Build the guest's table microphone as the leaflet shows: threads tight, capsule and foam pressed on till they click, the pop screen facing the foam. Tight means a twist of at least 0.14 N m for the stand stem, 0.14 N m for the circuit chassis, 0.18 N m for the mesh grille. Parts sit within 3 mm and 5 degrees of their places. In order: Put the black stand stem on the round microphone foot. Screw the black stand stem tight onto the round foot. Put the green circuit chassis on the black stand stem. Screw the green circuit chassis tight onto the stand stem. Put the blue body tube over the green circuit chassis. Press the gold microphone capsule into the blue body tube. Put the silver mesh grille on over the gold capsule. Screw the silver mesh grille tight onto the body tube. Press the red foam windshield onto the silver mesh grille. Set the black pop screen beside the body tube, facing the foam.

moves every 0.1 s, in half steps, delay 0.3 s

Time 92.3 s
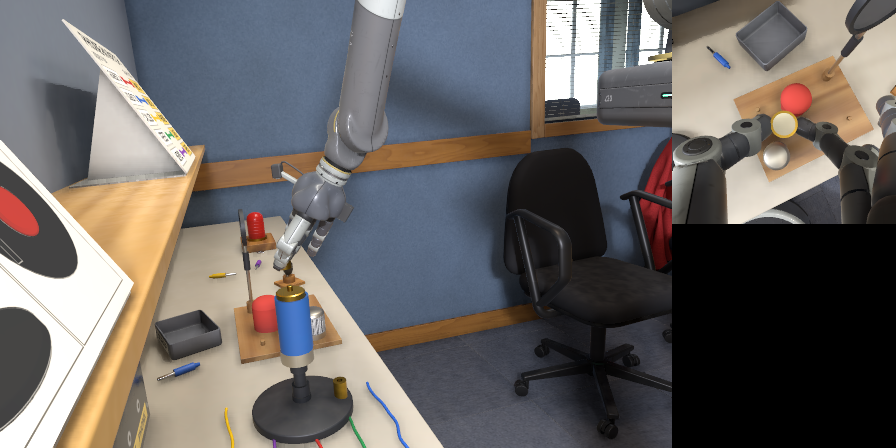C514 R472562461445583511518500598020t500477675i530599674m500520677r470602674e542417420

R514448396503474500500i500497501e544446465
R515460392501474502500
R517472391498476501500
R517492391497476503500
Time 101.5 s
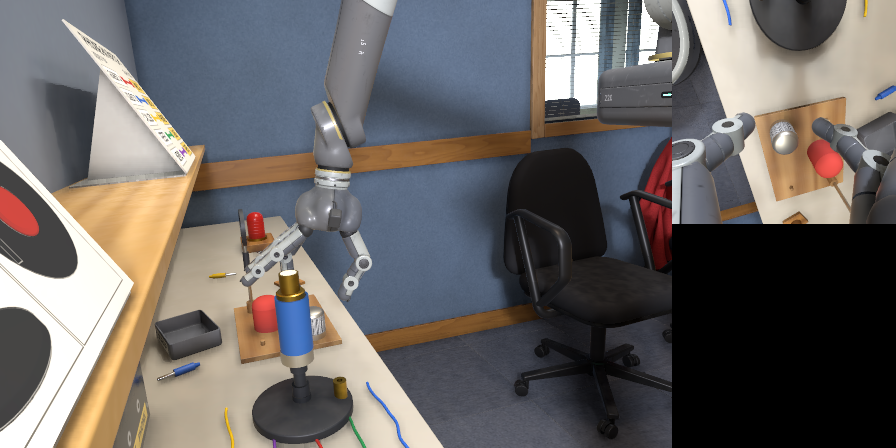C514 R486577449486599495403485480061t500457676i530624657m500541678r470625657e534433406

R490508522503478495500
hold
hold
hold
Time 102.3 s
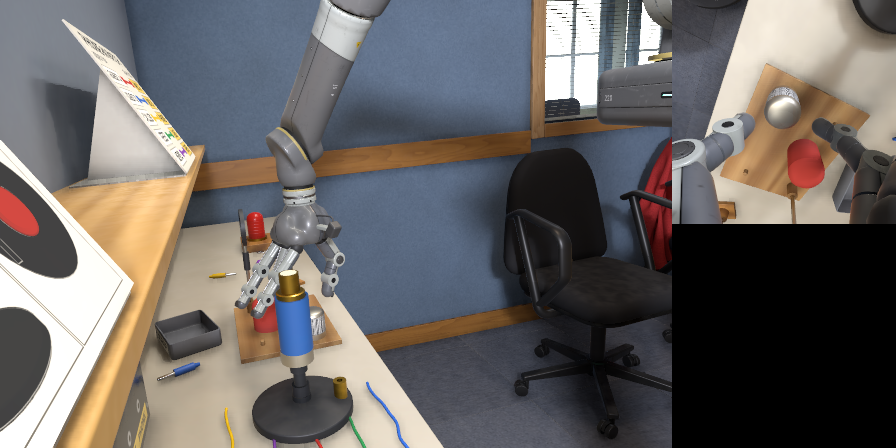C514 R481583462500600500421500439061t500457676i530625657m500541678r470625657e531444412

R498536501
R501532502
R502528499
R500518500
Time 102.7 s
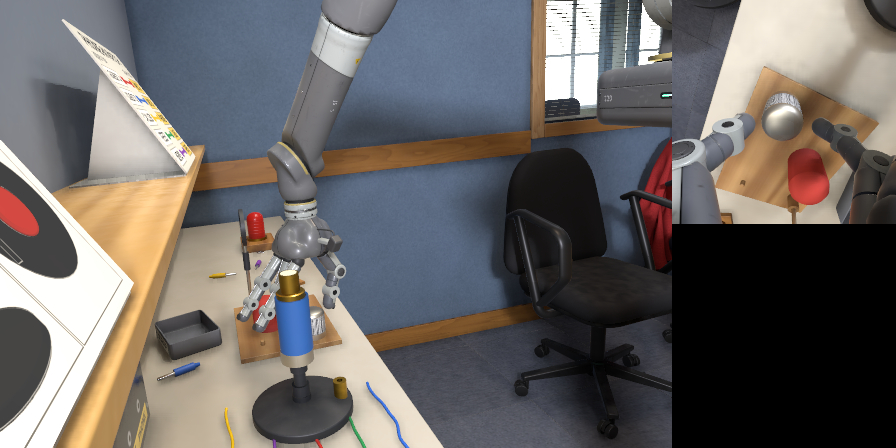C514 R481591462500600500420500439061t500457676i530625657m500541678r470625657e529451413

R500506500
hold
hold
Rt500504500m500496500
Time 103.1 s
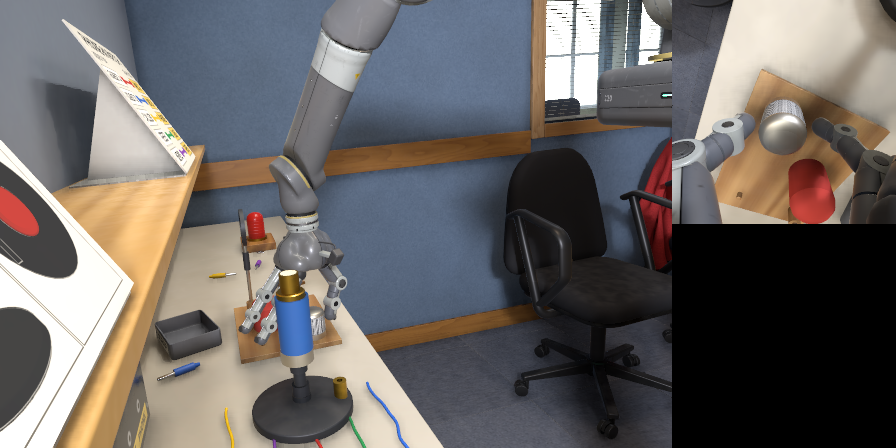C514 R481595462500600500420500439061t500457676i530625657m500541678r470625657e529454414

Rt500512500m500488500
Rt500512500
Rt500503499i500499501m500496499
Rt500513496i500495504m500480494r500496503
Rt500526491i500493506m500461484r500493506
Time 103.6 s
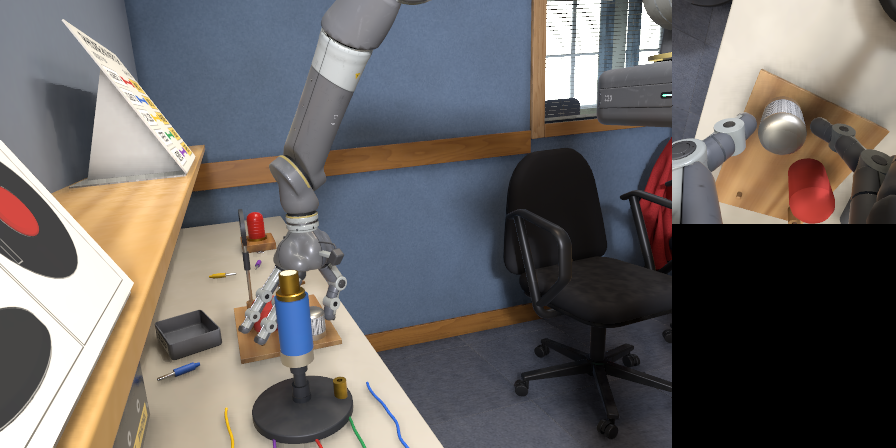C514 R481595462500600500420500439048t500462676i530625657m500534678r470625657e529454414

R500496500t500535486i500493506m500451475r500493506
R499480496500498500500i500492506m500452476r500492506
R498458489t500535486i500492506m500450475r500492506
R493442480500492500500i500492506r500492506
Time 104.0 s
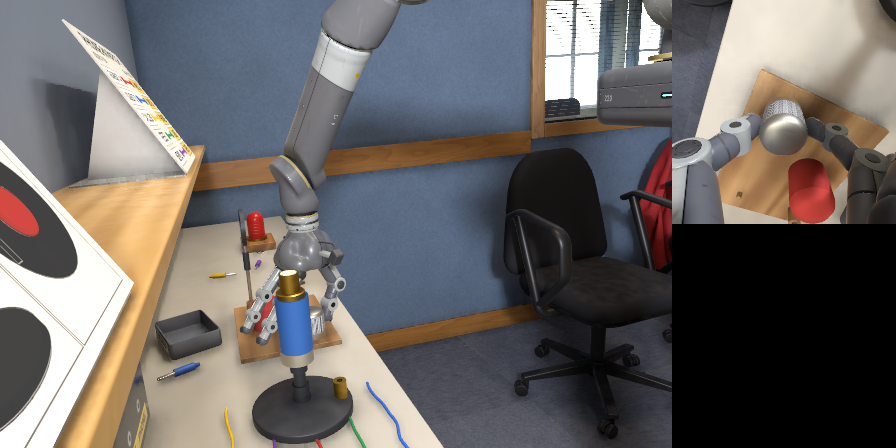C514 R481595462500600500420500439041t500466675i530620661m500530677r470620661e529453414

R487430472500486500500i500492505r500492505e512452468
R480414464502482499500i500492505r500492505
R476402457502480499500i500493504r500493504
R480398452499474498500i500493504r500492504
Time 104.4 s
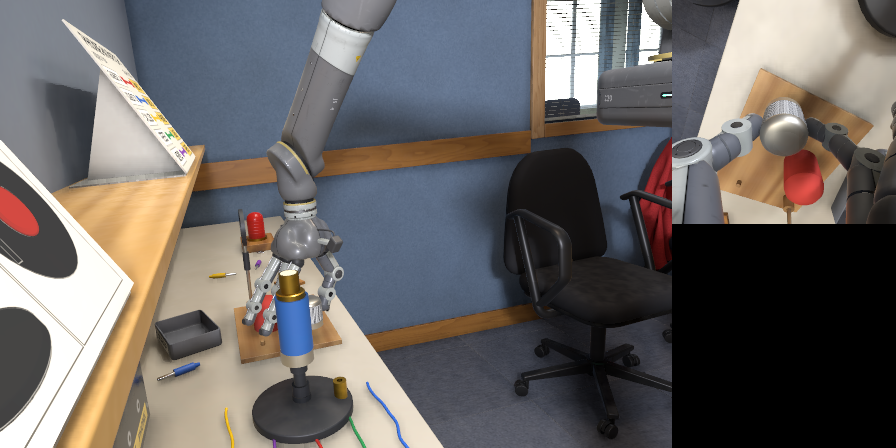C514 R480585458499600500423499436040t500467675i530611668m500530677r470611668e531444410

R484398448499468498500e531434468
R489402441500460497500i500495502r500494503e535434464
R496404434500452497500r500495502e539432469
R507410428500442497500i500497501
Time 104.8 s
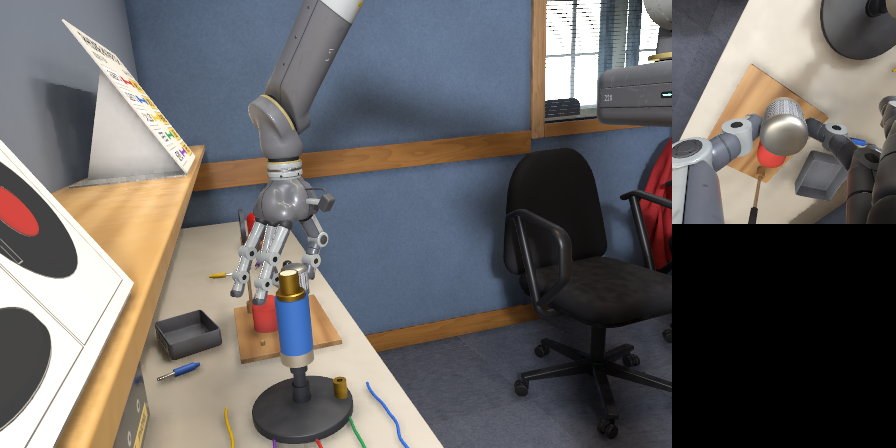C514 R476564449499600500436499423040t500467675i530602673m500530677r470601673e537429402

R514416424500434500500i500497501
R518428416500424500500
R520444409500414497500e547448484
R514478409500408497500e529470488
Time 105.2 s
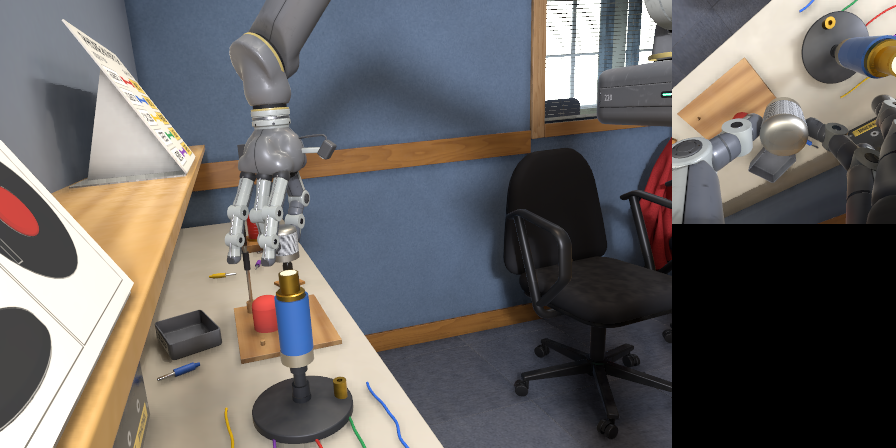C514 R476544434499600500471500404040t500467675i530597675m500530677r470595676e547412397

R508508417500408497500e512488495
R504526431500418497500e499502498
R503530445499434498500e494506508
R502518469498464501500e494502511
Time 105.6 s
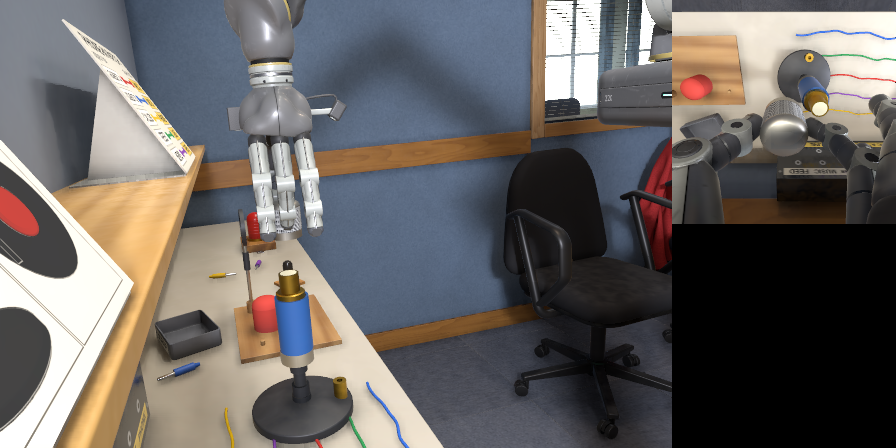C514 R479535415499600500536500407040t500467675i530595676m500530677r470595676e554404394

R501504492498488501500
hold
hold
R500508500
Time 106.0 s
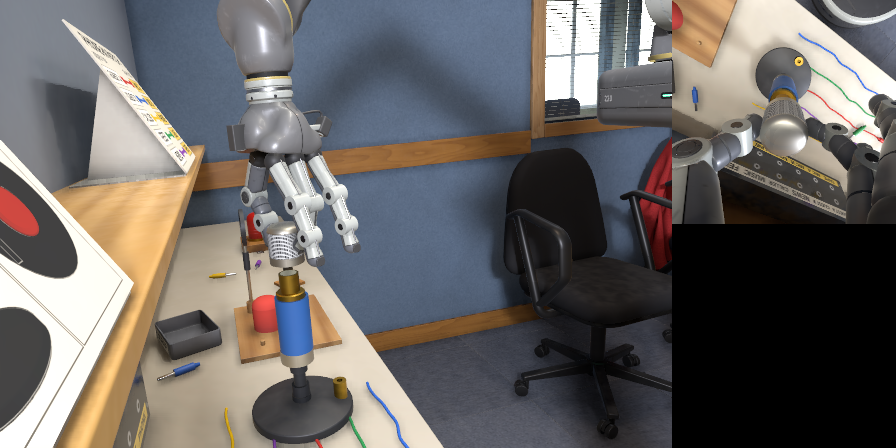C514 R480540405500600500570500429040t500467675i530595676m500530677r470595676e553405395

R501518502
R501526502
R501528502e487514509
R501530502e486514517
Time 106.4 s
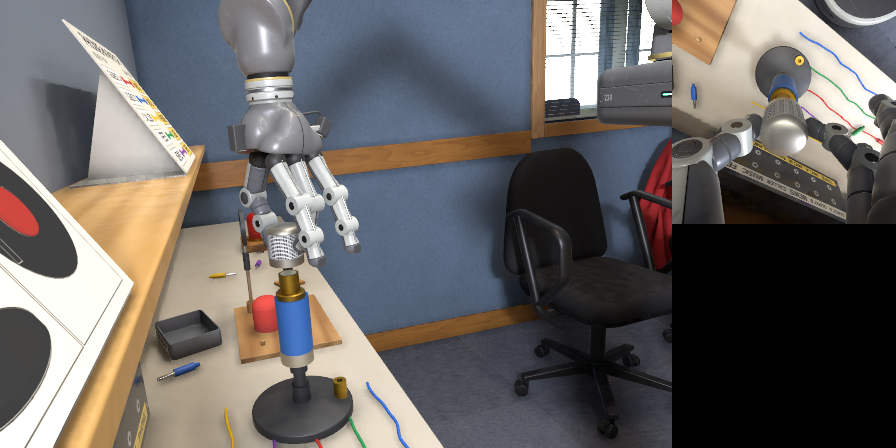C514 R480541405500600500570500429040t500467675i530595676m500530677r470595676e552406396

R500530503e486514512
R500522500e488512505
R500514497
R500510500
